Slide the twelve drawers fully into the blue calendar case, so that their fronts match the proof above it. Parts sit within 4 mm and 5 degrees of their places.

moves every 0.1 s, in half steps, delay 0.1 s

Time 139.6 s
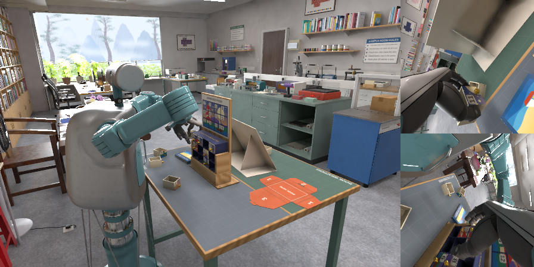C517 R479596542537591520452500588068t515505625i521588625m504588626e484533443 L487620634484594530411500454048t515485624i521422625m504422625e413563651

B475478500
L496496495502500499500 B466470501
B460464501
B457461500
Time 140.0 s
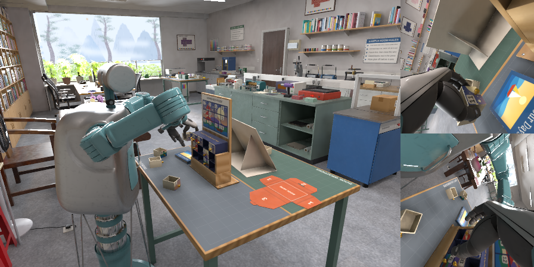C517 R470596532537591520452500588068t515505625i521588625m504588626e476533434 L479620624484594530412500453048t515485624i521422625m504422625e405563641

B455461500
B457463500
B462466501
B468472501
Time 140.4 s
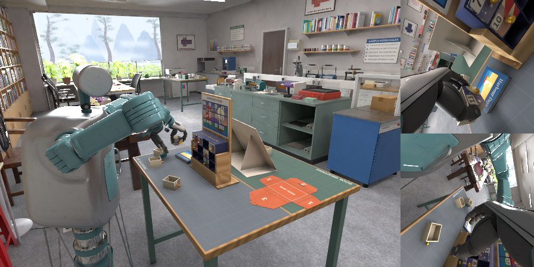C517 R453596512537591520452500588068t515505625i521588625m504588626e459533414 L461620604484594530412500453048t515485624i521422625m504422625e388563621

B477480500
B487488500
hold
hold
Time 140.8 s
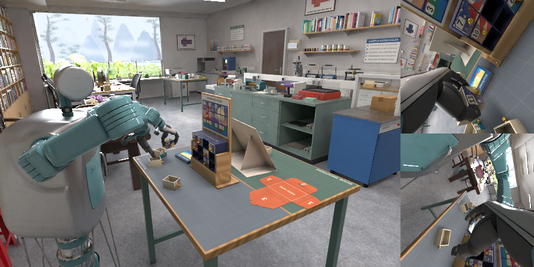C517 R443596501537591521452500588068t515505625i521588625m504588626e450533402 L452620593484594530412500453048t515485624i521422625m504422625e378563610

hold
hold
hold
hold
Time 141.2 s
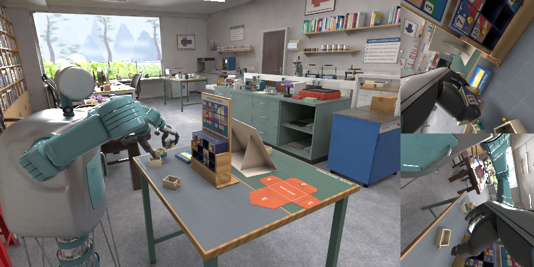C517 R444596501537591520452500588068t515505625i521588625m504588626e450533403 L452620594484594530412500453048t515485624i521422625m504422625e379563610

hold
L508496480503516501500
L517490458505534502500
L526486440508548504500
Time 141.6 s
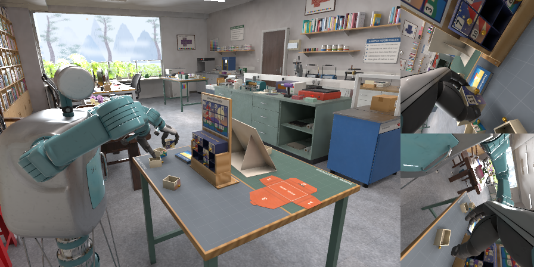C517 R444596501537591520452500588068t515505625i521588625m504588626e450533403 L453620592485594531410500457048t515485624i521422625m504422625e379563610

L531484430510556503500
L532484426511560501500
L530484426511560501500
L530484426511560501500e527480493
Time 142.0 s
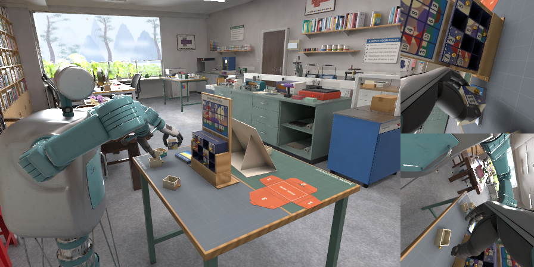C517 R444596501537591520452500588068t515505625i521588625m504588626e450533403 L459616578498591541400500495048t515485624i521422625m504422625e384561609

L530484428510560499500
L530484428509560497500
L530484428509560495500
L529482431509558495500
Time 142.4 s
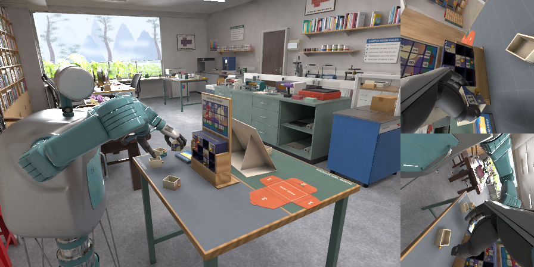C517 R444596501537591520452500588068t515505625i521588625m504588626e450533403 L467613563518587545408499539048t515485624i521422625m504422625e390558607

L529484431508558493500
L530484433508560493500
L531484435506560492500e523482486
L536484439506558492500
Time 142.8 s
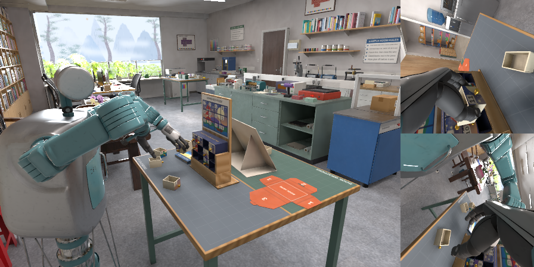C517 R444596501537591520452500588068t515505625i521588625m504588626e450533403 L474609548541583538433499574048t516485624i521422625m504422625e395556604

L541486448506554492500
L547490476502536493500
L547494501501518496500
L529498509t500481497i499512498m501508498
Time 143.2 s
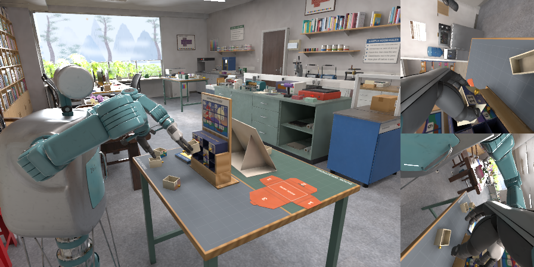C517 R444596501537591520452500588068t515505625i521588625m504588626e450533403 L483606537556579522464499593048t516485624i521422625m504422625e401552601

L510500503500502500500
hold
hold
L501500502
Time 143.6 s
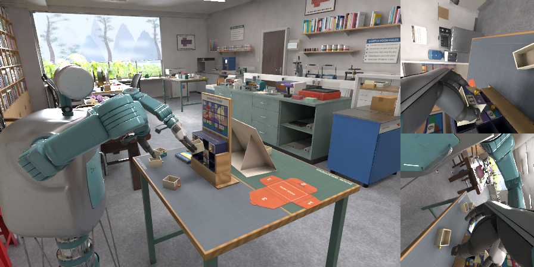C517 R444596501537591520452500588068t515505625i521588625m504588626e450533403 L487606538558579521467499594048t515485624i521422625m504422625e403552600

hold
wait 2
L508500504499502498500
L515500507497504499500
L516502509
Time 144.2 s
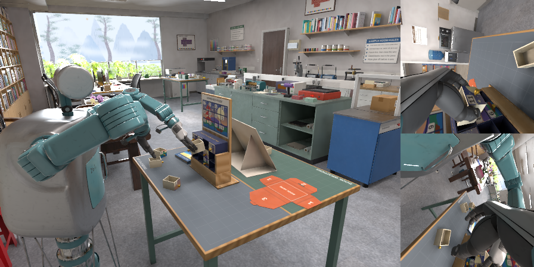C517 R444596501537591520452500588068t515505625i521588625m504588626e450533403 L488606538558579520468500595048t515485624i521422625m504422625e403552600

L513500506
L508504504
L505508502499500503500
L500506506498498507500
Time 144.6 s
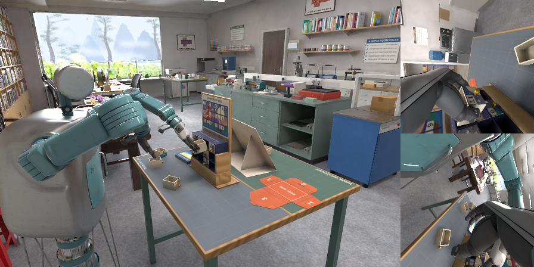C517 R444596501537591520452500588068t515505625i521588625m504588626e450533403 L490607539558579519469501595048t515485624i521422625m504422625e403552599

L499498509497496510500
L506490506494490513500
L514488504493484517500t503481497e518480483
L520490502494484515500
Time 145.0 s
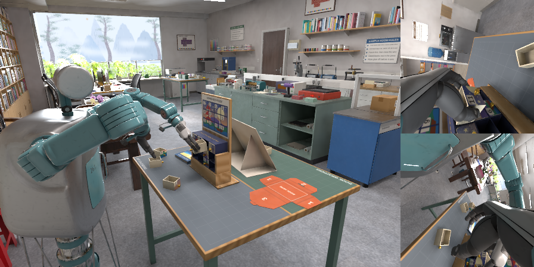C517 R444596501537591520452500588068t515505625i521588625m504588626e450533403 L491606540551584518464501593048t514485624i521422625m505422625e404552599

L520494504496486512500
L521494506494490508500
L521494506496492506500
L526496508499494503500
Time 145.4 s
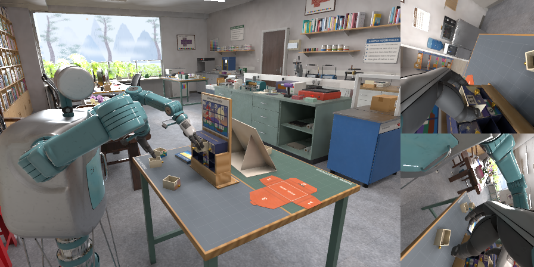C517 R444596501537591520452500588068t515505625i521588625m504588626e450533403 L495604541542589519456502590048t515485624i521422625m505422625e408549595

L529496509
L517498507500498500500
hold
hold
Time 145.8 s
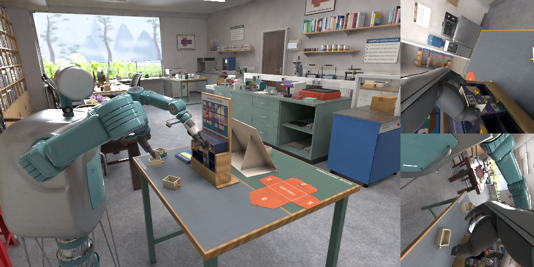C517 R444596501537591520452500588068t515505625i521588625m504588626e450533403 L499604542541589520454501589048t515485624i521422625m505422625e411550594

Lt501486498i500509499m500506498
Lt500495500i500503500m500502500
Lt500501500i500499500m500499500
Lt500501500i500499500m500499500
Lt500501500i500498500m500498500
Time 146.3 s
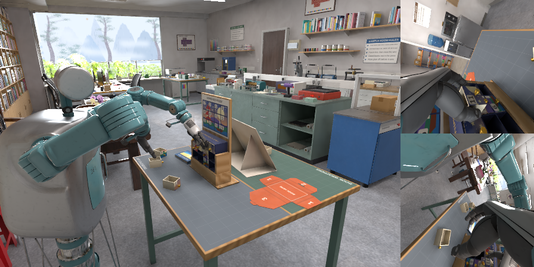C517 R444596501537591520452500588068t515505625i521588625m504588626e450533403 L499604542541589520454501589051t515487625i521421625m504421625e411550594

Lt500502500i500498500m500498500
Lt500505500i500494500m500494500
Lt500507500i500492500m500492500
hold
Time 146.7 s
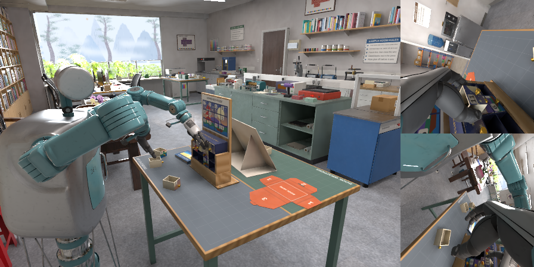C517 R444596501537591520452500588068t515505625i521588625m504588626e450533403 L499604542541589520454501589059t515491625i521417625m504417625e411550594

Lt500503500
L497500499
L477498487499498504500
L456496477500496506500
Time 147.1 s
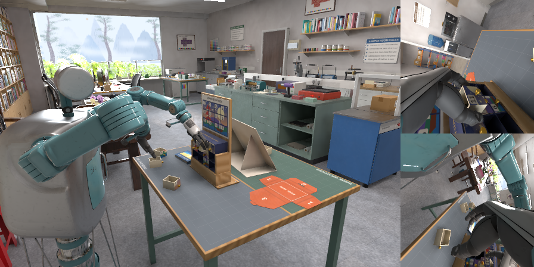C517 R444596501537591520452500588068t515505625i521588625m504588626e450533403 L498604542540589520454501589068t515495625i521412625m504412625e411550594

L450494490499496504500e473482513
L458494512
L478494529
L499498534
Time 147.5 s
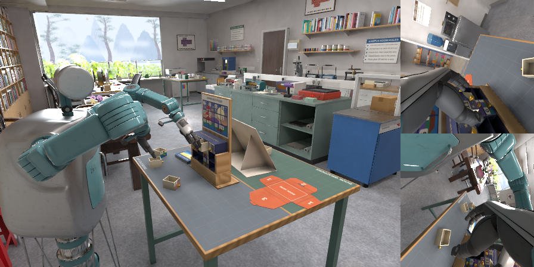C517 R444596501537591520452500588068t515505625i521588625m504588626e450533403 L489602541538590520452500588068t515495625i521412625m504412625e406547596

L524498532
L537498528
L534500520
L525500512
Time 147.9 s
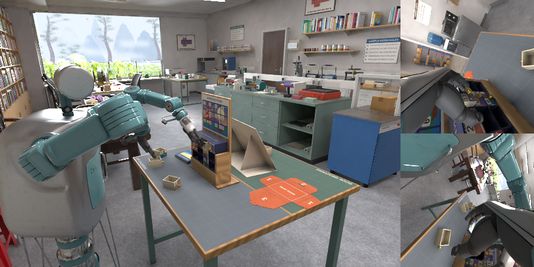C517 R444596501537591520452500588068t515505625i521588625m504588626e450533403 L494602548537591520452500588068t515495625i521412625m504412625e405549598

L516500509
L511500507
hold
hold
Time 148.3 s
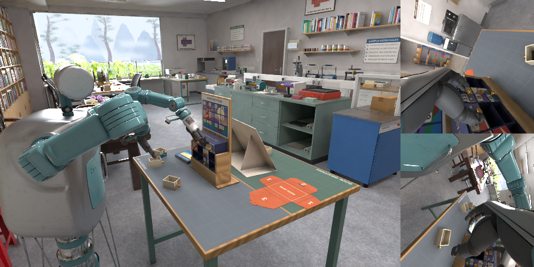C517 R444596501537591520452500588068t515505625i521588625m504588626e450533403 L497602549537591520452500588068t515495625i521412625m505412625e407550596

hold
Lm499499500
L497500499t500502500i500498500m499497500
L477498487
L452496476501498502500e472482512
L435492482499484503500
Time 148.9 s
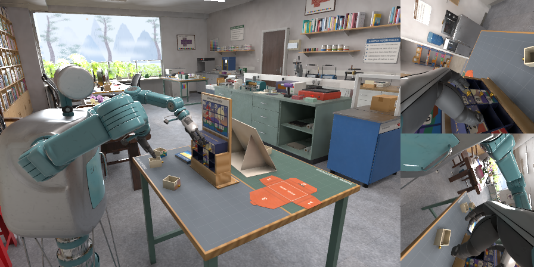C517 R444596501537591520452500588068t515505625i521588625m504588626e450533403 L494602548537590520452500588071t515496625i521410625m504410625e406550597

L430492499498466505500
L432502530498452505500
L437514557497444503500
L442522573498440501500
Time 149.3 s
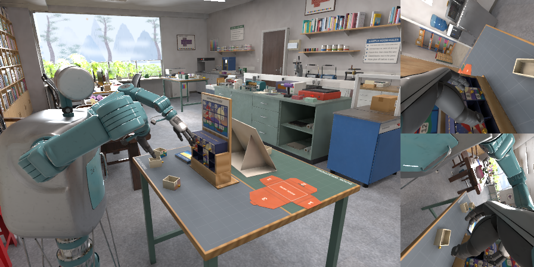C517 R444596501537591520452500588068t515505625i521588625m504588626e450533403 L479602551529592528431500572072t515497625i521410625m504409625e397546601

L442524579502438499500
L441526581504438499500
L441526581504440499500
L444528585503440501500
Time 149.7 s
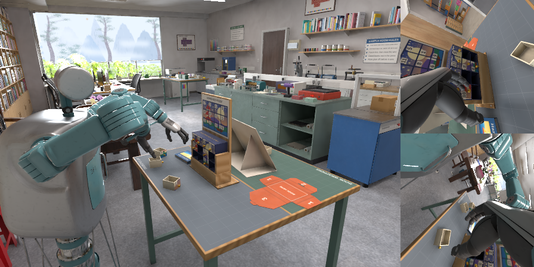C517 R444596501537591520452500588068t515505625i521588625m504588626e450533403 L466607568515591539406500535072t515497625i521410625m504409625e385553607

L449530585503440501500
L453530584503440501500
L455528585503440501500
L461530585503440501500
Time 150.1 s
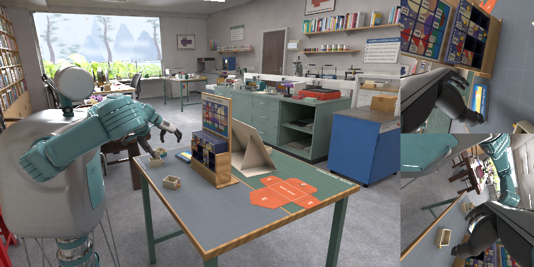C517 R444596501537591520452500588068t515505625i521588625m504588626e450533403 L454613586496590542400500491072t515497625i521410625m504409625e376560610

L466530586501440502500
L473530587501440502500
L477530588500440500500
L478534584500444500500
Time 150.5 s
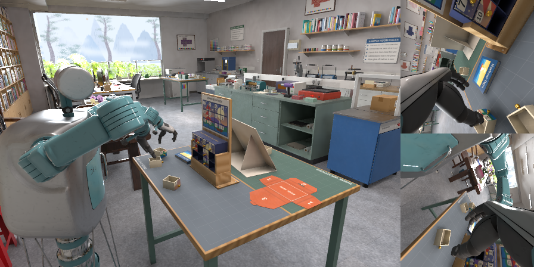C517 R444596501537591520452500588068t515505625i521588625m504588626e450533403 L447619605478590537414500449072t515497625i521410625m504409625e373563611

L478540577500450500500
L480544558500466500500
L483544536502484499500
L489528517
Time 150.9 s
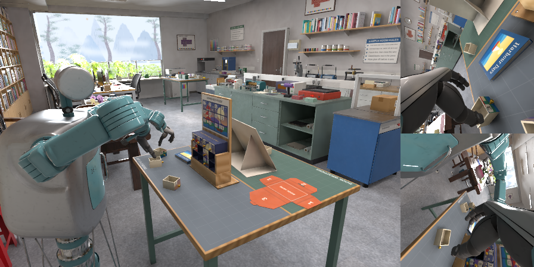C517 R444596501537591520452500588068t515505625i521588625m504588626e450533403 L442628619468591527434499425072t515497625i521410625m504409625e374565611

hold
L500502500500500500500
hold
hold
hold
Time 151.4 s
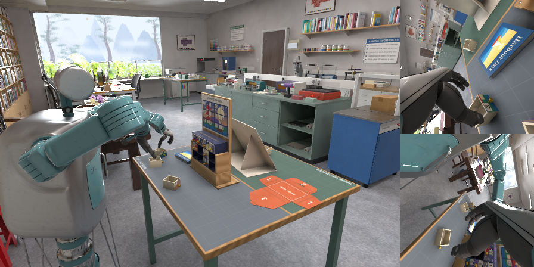C517 R444596501537591520452500588068t515505625i521588625m504588626e450533403 L441630620467590528435500424072t515497625i521410625m504409625e373566611

L492520503t500496500i500504500m500505500
L486542507i500503500m500502500
L481554513499500498500t500499500i500502500
L480556515t500498500i500502500m500501500
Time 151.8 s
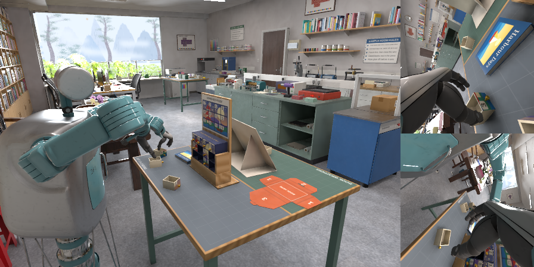C517 R444596501537591520452500588068t515505625i521588625m504588626e450533403 L439636621468590528435500424066t516494625i521413625m504412625e373567611

L480552515t500491500i500506500m500504500
L485544511t500499500i500501500m500501500
L492526507t500492500i500505500m500504500
Lt499503500i500498500m501500500
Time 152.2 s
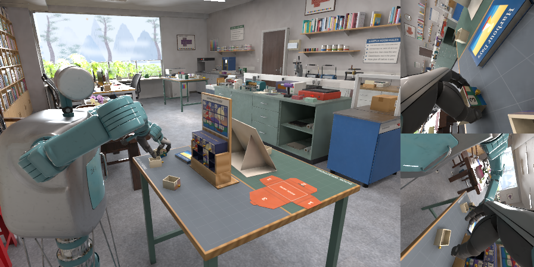C517 R444596501537591520452500588068t515505625i521588625m504588626e450533403 L435646624468591528435500424060t516490625i521416625m504414625e371569611

Lm501500500
Lm500499500
Lt500498500i500503500m499503500
Lt500496500i500505500m499505500
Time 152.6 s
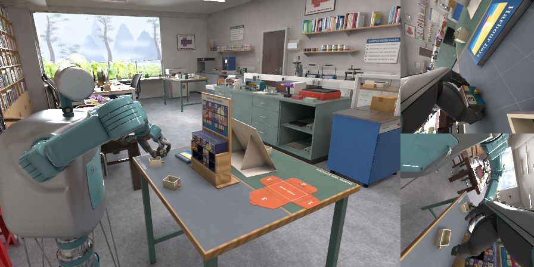C517 R444596501537591520452500588068t515505625i521588625m504588626e450533403 L435647624468591528435500424062t515491625i521415625m505415625e371570611

Lm500505500
Lt500496500i500505500m500505500
Lt500496500i500505500m500505500
Lt500501500i500505500m500505500
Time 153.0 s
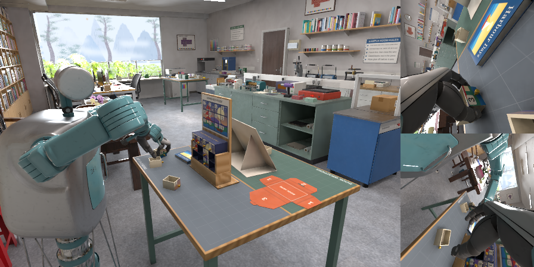C517 R444596501537591520452500588068t515505625i521588625m504588626e450533403 L435647624468591528435500424052t515488625i521420626m504420625e371570611

Lt500495499i500503499m500501499
Lt501486498i500506499m500502499
L500494500t501479497i500509499m500503499
L500470500500502500500i500510499m500505499
